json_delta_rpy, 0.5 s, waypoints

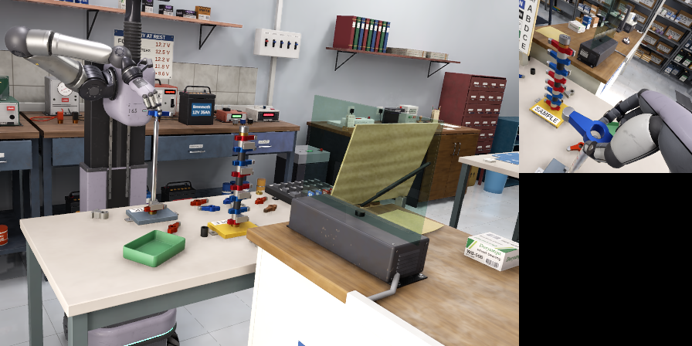R 411 -58 358, 0 43 -90, 100 -1 0, 14, tips 13 20 104, 13 56 105, 6 37 53, -8 36 47. Base. Camera 1786 -694 586, -76 59 -26, 59 80 10

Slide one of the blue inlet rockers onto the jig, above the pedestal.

{"arm": {"position": {"x": 0.7, "y": -0.5, "z": -200.0}, "rotation": {"roll": 0.2, "pitch": 0.1, "yaw": 4.2}, "grip": 0.00, "thumb": {"thumb_x": 1.0, "thumb_y": 14.1, "thumb_z": -3.8}, "index": {"index_x": 1.5, "index_y": -14.2, "index_z": -4.1}, "middle": {"middle_x": 0.0, "middle_y": -0.5, "middle_z": 0.6}, "ring": {"ring_x": 0.0, "ring_y": -0.4, "ring_z": 0.4}}, "base": {"forward": 0.2, "left": 0.1, "turn_left": 0.0}}
